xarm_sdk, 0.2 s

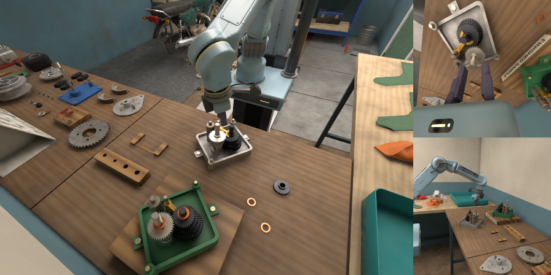R 625 105 173, -11 12 -99, 73 68 0, 28. Base. Camera 1006 273 538, -60 -35 -72, -48 88 -3
arm.set_servo_cartesian([624.7, 105.1, 172.8, 179.9, -9.7, 133.0])
arm.set_gripper_position(325)
base.move(0.0, 0.0, 0.0)

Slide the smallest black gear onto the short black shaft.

arm.set_servo_cartesian([631.9, 153.3, 158.6, 180.0, -9.8, 126.1])
base.move(-0.1, -0.1, 0.0)
